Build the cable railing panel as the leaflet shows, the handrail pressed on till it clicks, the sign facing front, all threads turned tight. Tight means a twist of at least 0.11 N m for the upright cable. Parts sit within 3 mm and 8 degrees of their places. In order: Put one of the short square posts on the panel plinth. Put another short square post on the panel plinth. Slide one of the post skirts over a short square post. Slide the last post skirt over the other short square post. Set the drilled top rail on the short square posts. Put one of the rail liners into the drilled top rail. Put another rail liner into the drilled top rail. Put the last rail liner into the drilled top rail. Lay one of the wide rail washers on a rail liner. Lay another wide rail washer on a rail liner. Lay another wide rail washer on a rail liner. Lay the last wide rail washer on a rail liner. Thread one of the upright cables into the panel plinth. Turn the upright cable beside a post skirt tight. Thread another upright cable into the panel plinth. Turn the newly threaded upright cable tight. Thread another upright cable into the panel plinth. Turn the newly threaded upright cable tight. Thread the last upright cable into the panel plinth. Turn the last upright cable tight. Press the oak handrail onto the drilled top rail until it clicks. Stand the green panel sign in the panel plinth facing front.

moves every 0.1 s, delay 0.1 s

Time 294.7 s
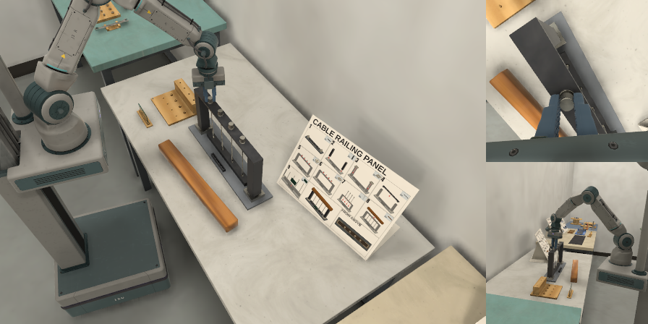C551 R463745524499600502600501500016e389640526

R500501500499557500500
R499501500499557500500e495513524
R499501500500557500500
R499501500500557500500e494519526
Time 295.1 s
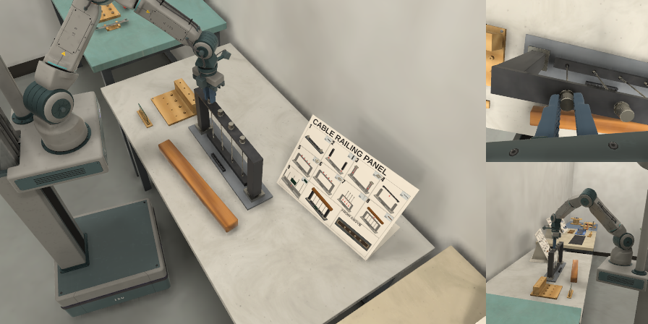C551 R463745524500600502569501427016e387645535

R499501500500553500500
R499501500499534500500
hold
R499501500500502500500
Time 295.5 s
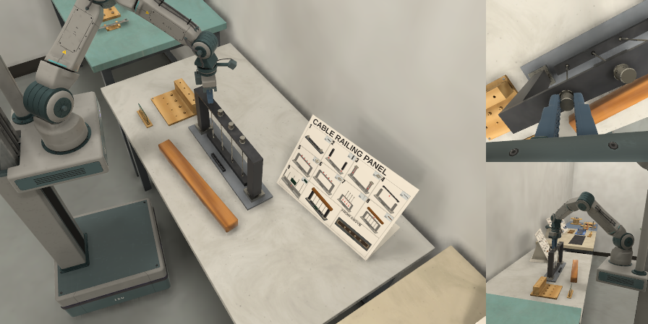C551 R463745524501600502514502401016e385651543

hold
hold
R499501500500499500512
hold
hold
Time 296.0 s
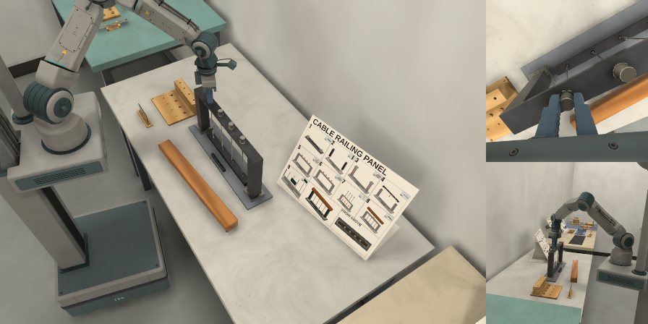C551 R463745524501600502514502401018e385651543

hold
R500500500500496500500
R500500500500476500500
R501499499500454500500
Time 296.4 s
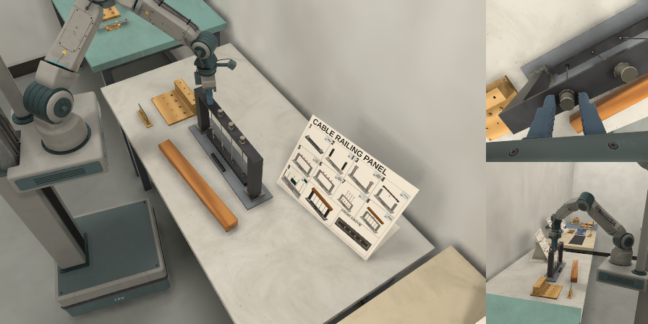C551 R463745524501600502516502401028e385651543

R501499499500442500500
R501500499500439500500e505487482
R500500500500439500500
R500500500500440501500
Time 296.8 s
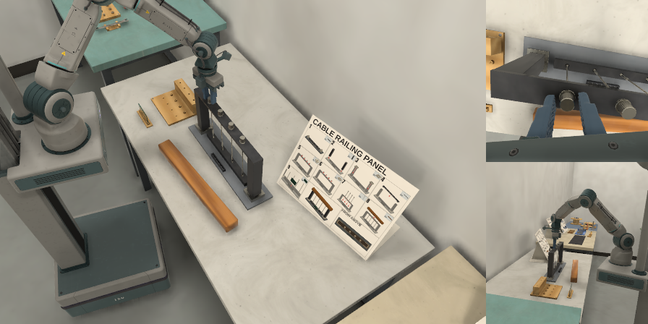C551 R463745524500600502579501439028e387645536

R500499500500440501500
R501499500500439500500
R500500500500439500500
R500500500500440500500
